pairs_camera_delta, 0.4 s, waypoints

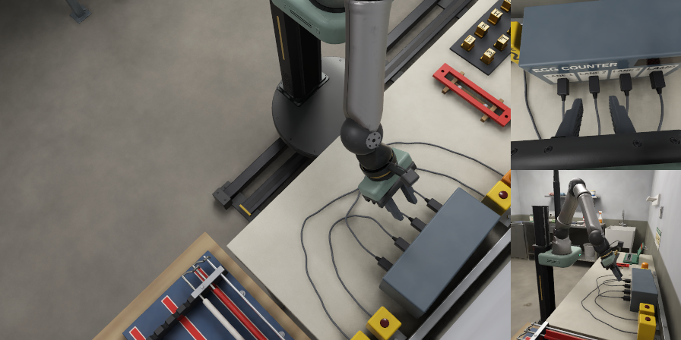R 306 75 1144, 51 63 59, -67 72 -20, 36. Camera 1204, -13 -37 -92

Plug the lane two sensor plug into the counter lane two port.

position x=-51 y=-40 z=-8 rotation rx=+0.2 ry=+0.0 rz=+0.0 grip=+40
